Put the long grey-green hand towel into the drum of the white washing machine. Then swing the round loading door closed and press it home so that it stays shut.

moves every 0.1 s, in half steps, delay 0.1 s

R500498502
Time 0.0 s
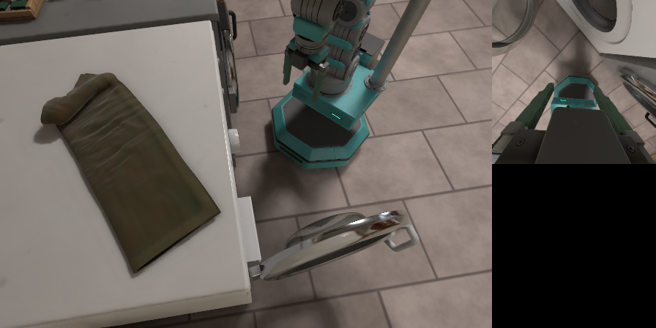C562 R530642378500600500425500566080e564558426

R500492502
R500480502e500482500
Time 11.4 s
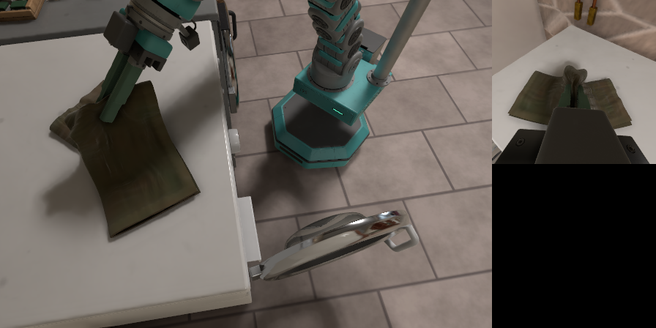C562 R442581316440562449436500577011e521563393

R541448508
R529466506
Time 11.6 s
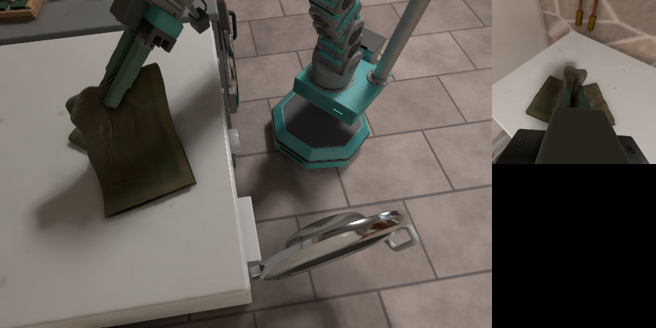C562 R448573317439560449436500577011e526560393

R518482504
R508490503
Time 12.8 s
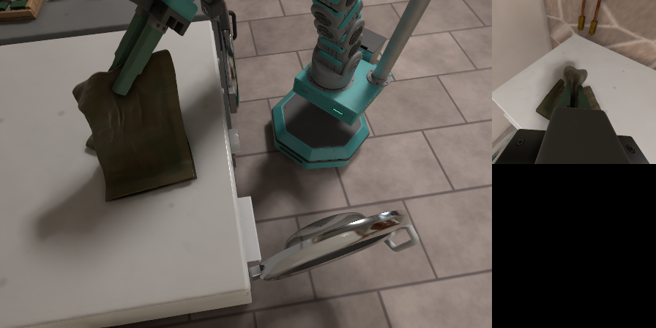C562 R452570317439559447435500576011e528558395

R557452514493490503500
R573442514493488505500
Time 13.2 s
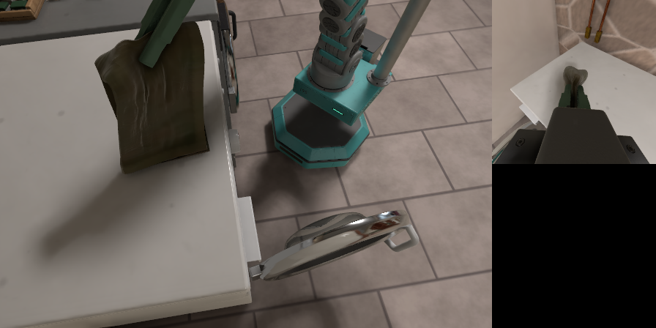C562 R465560320441555441430501571011e538551402

R593460515493482505500
R589482511495484503500
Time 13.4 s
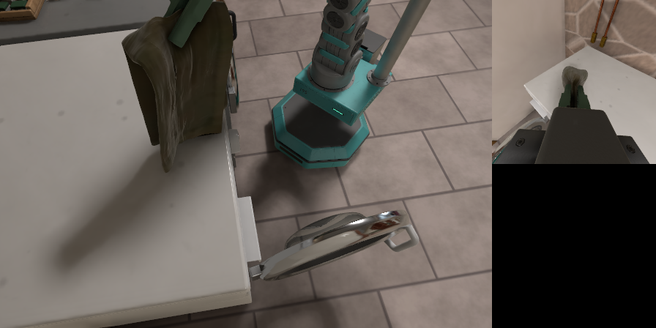C562 R476555322443552436426501567011e546547409

R586506508498484502500
R578536505498486500500
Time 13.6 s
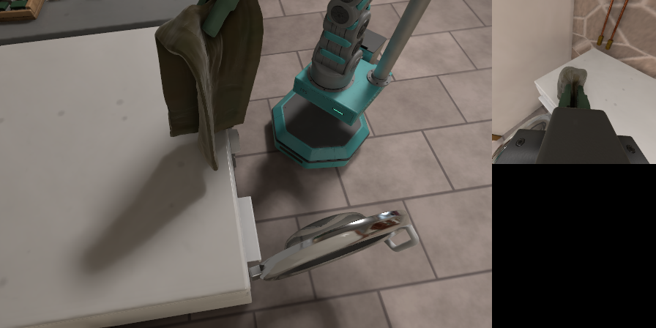C562 R486554323446550432422501563011e553545414

R570560506500486498500
R560580502503488496500
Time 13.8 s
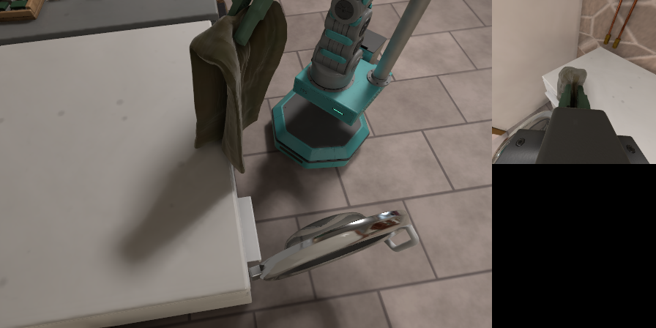C562 R494559323449549429419502559011e560544420

R550592501503492496500
R542596500503494496500
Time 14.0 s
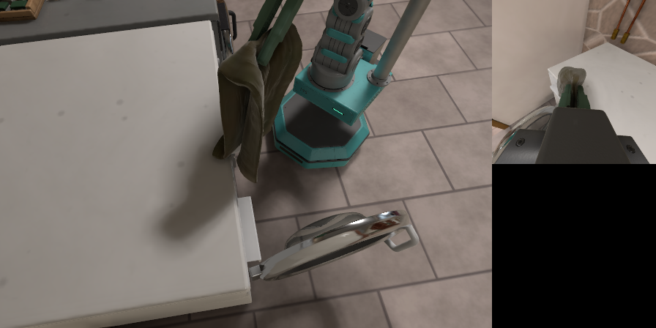C562 R500569323452550428417502556011e565545424

R536598501503494496500
R529602498
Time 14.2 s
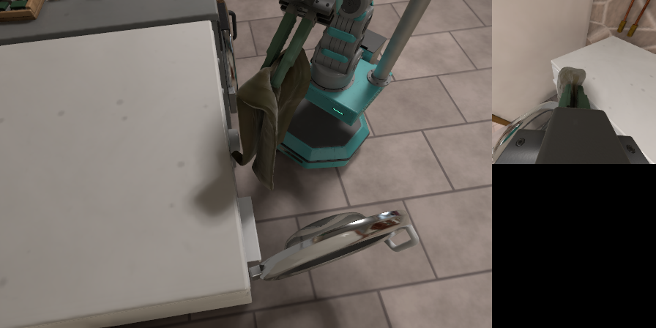C562 R504579323454551427417502555011e568548426

R525600497500496498500
R521600497
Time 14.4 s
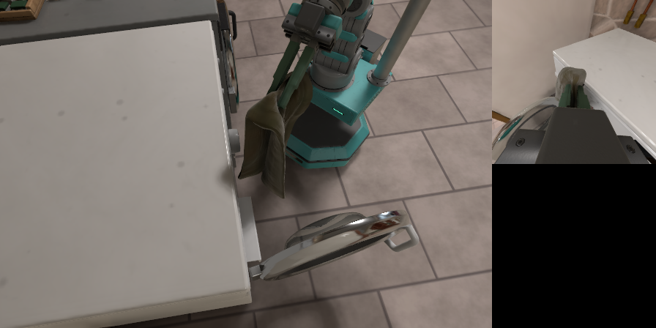C562 R508591323454551427416503554011e570550426

R516602498502500498500
R512606498
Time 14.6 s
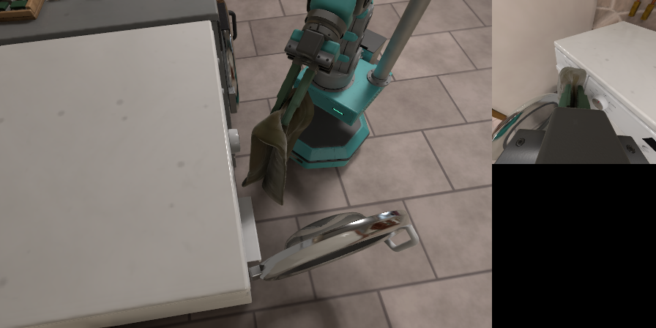C562 R510602322455552427416503554011e572553426

R508604497500500498500
R507604497500502498500
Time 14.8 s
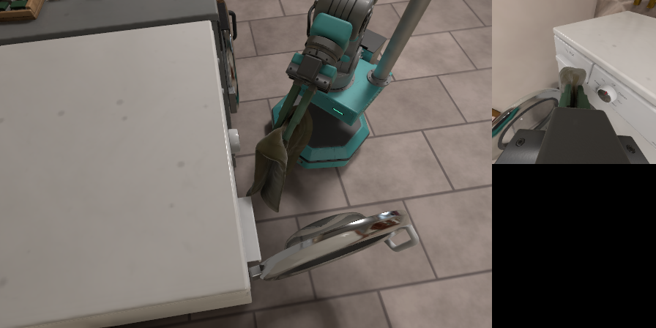C562 R511614322455552428416503555011e573557423

R505604497
R501602496502504498500
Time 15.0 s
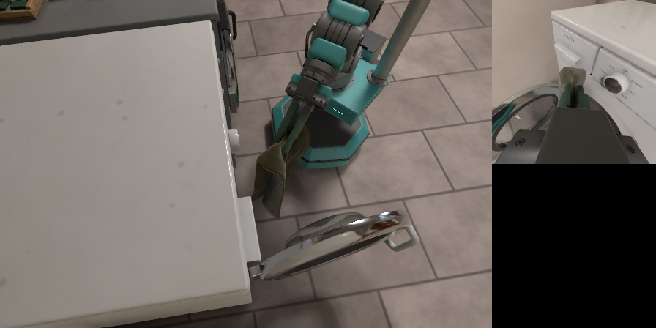C562 R512626321454553428417503556011e573561419

R496604497502506498500
R491600495500506500500
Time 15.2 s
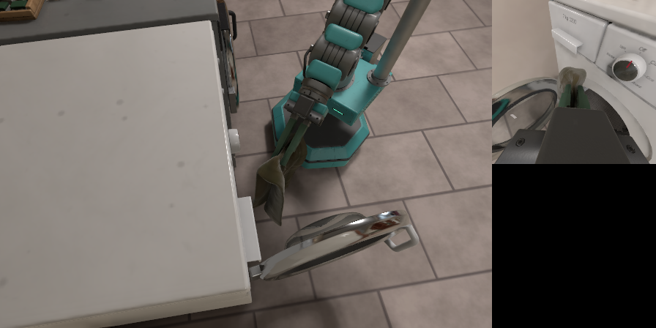C562 R511637321453553430418503557011e573565414

R486604496500506500500
R482604497498508500500
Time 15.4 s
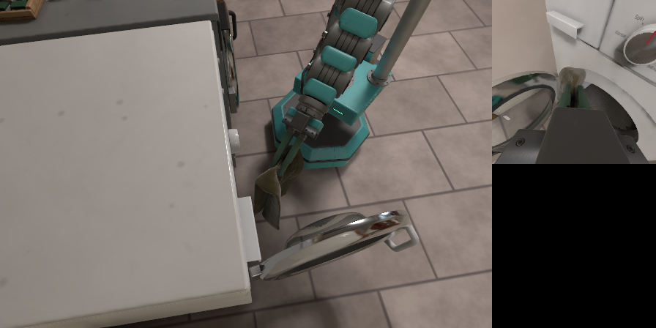C562 R510649320451554431420503559011e573570408

R478598495498510502500
R470598496497512504500
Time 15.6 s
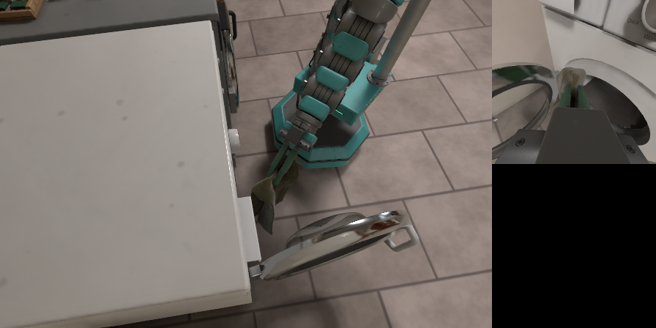C562 R508660319449553432422503562011e571576400

R460592494495514507500
R449588493495514509500
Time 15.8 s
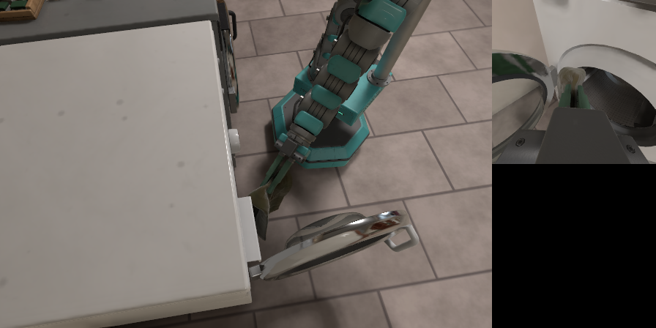C562 R504671319445551434424502565011e570584392

R439580491492516511500
R427568490488518514500
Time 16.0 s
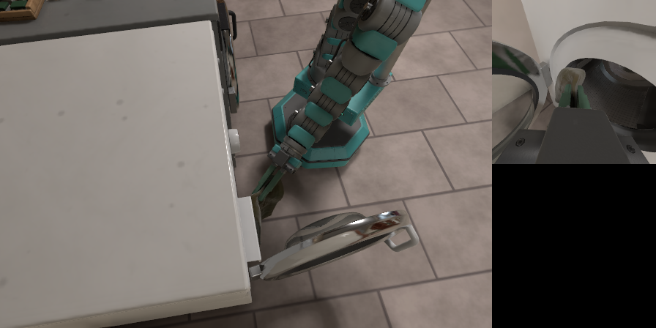C562 R499681317440548436427501569011e569593382

R417556488486518516500
R409546487485518518500
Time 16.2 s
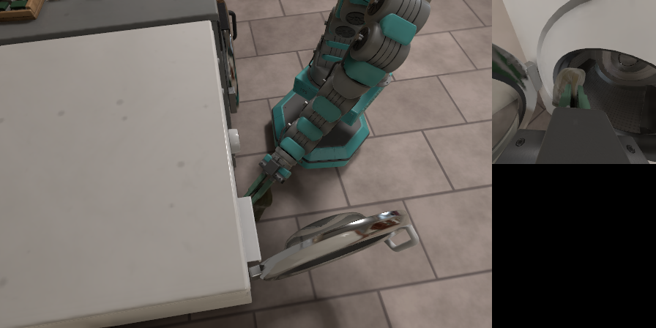C562 R490689316434542438432500573011e566604373

R404536491485518518500
R402528492485518518500
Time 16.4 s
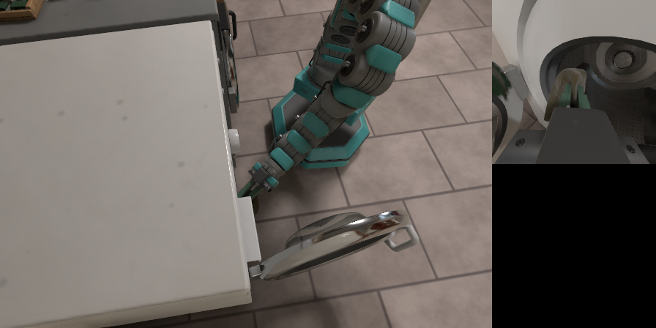C562 R480694314427534441437500577011e561614366

R402516490485518518500
R402512492488518516500
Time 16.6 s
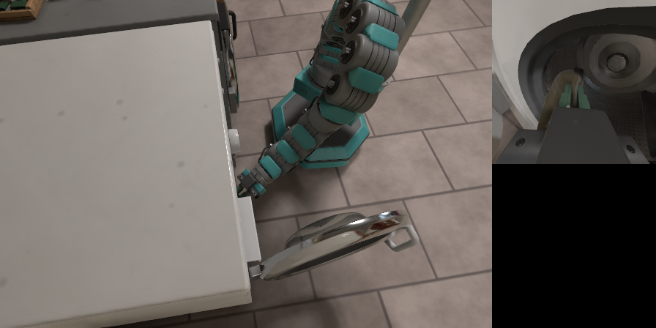C562 R469697312422527444442500581011e555623361

R402500490488518516500
R406494493490516515500
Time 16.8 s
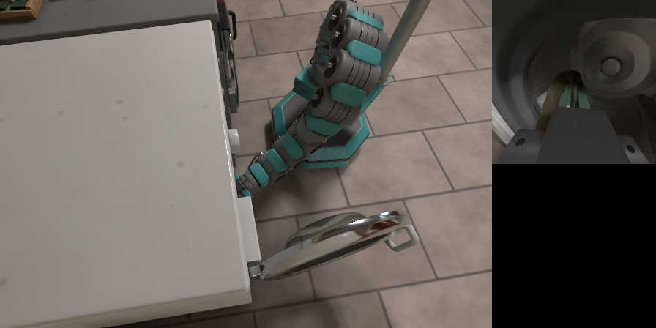C562 R459698311417519448447501585011e547629357

R410486491492514513500
R412486496494514511500
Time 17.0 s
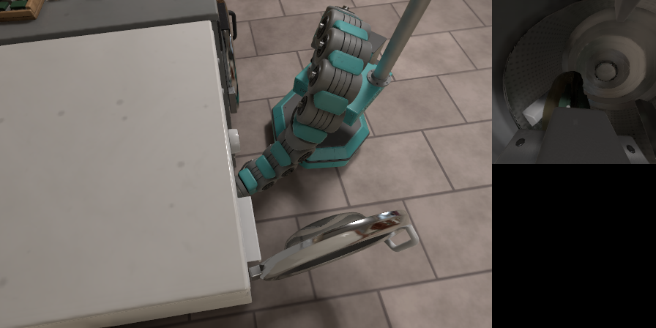C562 R449698310413514452452501588010e539634355

R414482494492514511500
R417484500494514511500
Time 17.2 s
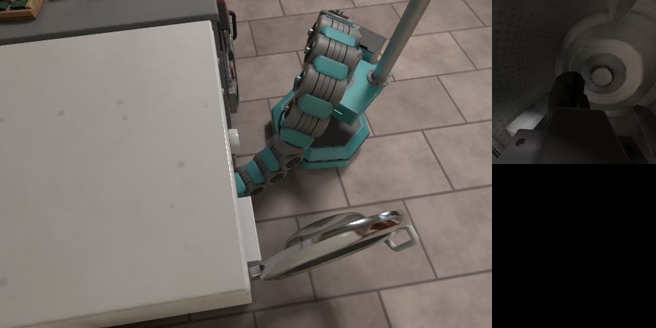C562 R439697309410509457457500590010e531637355

R423488501495514509500
R427494504495514509500
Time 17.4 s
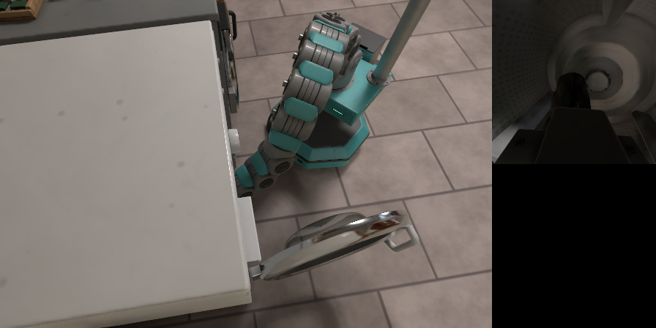C562 R431696309408505461461500592010e524640354

R430504506495514509500
R436520509497514508500
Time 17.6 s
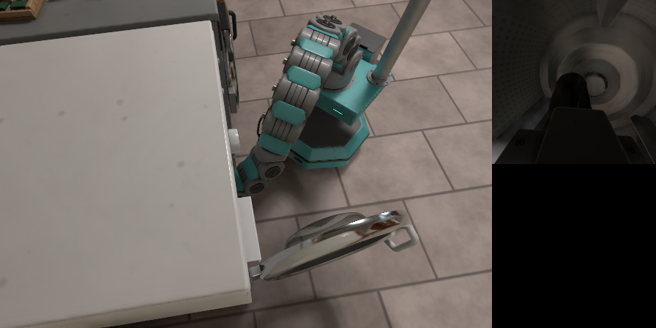C562 R423696309406501466466501594010e518643354

R446528511497514506500
R455542516497514504500
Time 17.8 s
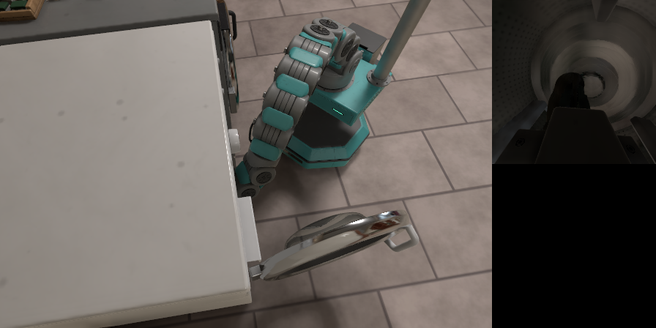C562 R416700310404499471471501596010e512649354

R465546517497514504500
R473554520498512502500
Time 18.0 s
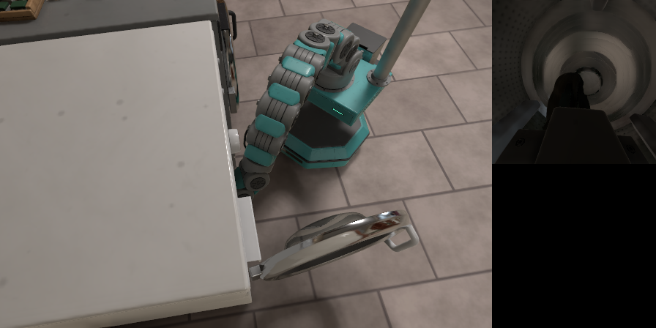C562 R412705312403497476476501597010e508656353

R479552517498510502500
R487558520498510500500
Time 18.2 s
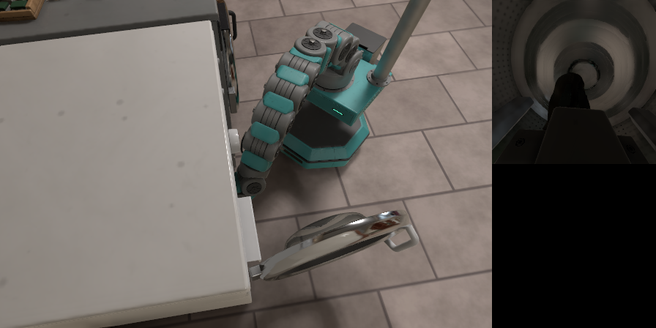C562 R409711314402496480480502598010e506663353

R491550519498508500500
R494532515
